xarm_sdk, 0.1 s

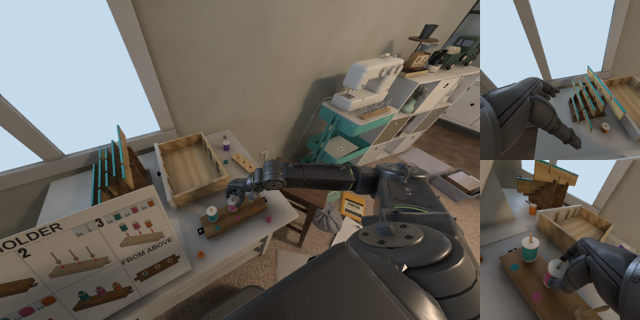R 405 -142 83, -14 35 -93, 92 38 0, 18, tips 13 18 104, 12 59 105, 5 38 52, -9 36 47, -18 35 43. L 490 343 371, 15 -48 -87, -96 -29 0, 81, tips 13 10 103, 18 -89 104, 3 -90 105, -11 -90 102, -24 -88 86. Base. Head -26 46. Camera 125 -35 603, 63 -31 -72, -44 -90 0
right.set_servo_cartesian([405.1, -142.3, 82.9, -180.0, -22.1, 112.6])
right.set_gripper_position(192)
right.move_thumb(12.6, 17.6, 104.3)
right.move_index(12.3, 59.3, 105.3)
right.move_middle(5.3, 37.5, 52.4)
right.move_ring(-8.8, 36.0, 47.3)
right.move_little(-18.2, 34.6, 42.6)
left.set_servo_cartesian([490.1, 343.4, 370.9, 180.0, -30.0, -72.8])
left.set_gripper_position(850)
left.move_thumb(12.6, 10.3, 103.3)
left.move_index(17.7, -89.0, 104.3)
left.move_middle(3.3, -89.5, 105.2)
left.move_ring(-10.5, -90.1, 102.1)
left.move_little(-23.6, -87.9, 85.7)
base.move(0.0, 0.0, 0.0)
head.move(-25.9, 45.7)

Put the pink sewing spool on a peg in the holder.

right.set_servo_cartesian([404.7, -142.5, 78.3, -180.0, -22.0, 112.6])
right.set_gripper_position(43)
right.move_thumb(12.6, 20.6, 104.3)
right.move_index(12.3, 56.3, 105.3)
right.move_middle(5.3, 37.5, 52.3)
right.move_ring(-9.0, 36.2, 47.2)
right.move_little(-17.7, 34.2, 43.0)
left.set_servo_cartesian([490.0, 343.2, 370.9, 179.9, -30.0, -72.8])
left.move_index(17.8, -89.0, 104.3)
left.move_middle(3.3, -89.5, 105.3)
base.move(0.0, -0.1, 0.0)
head.move(-26.1, 45.7)
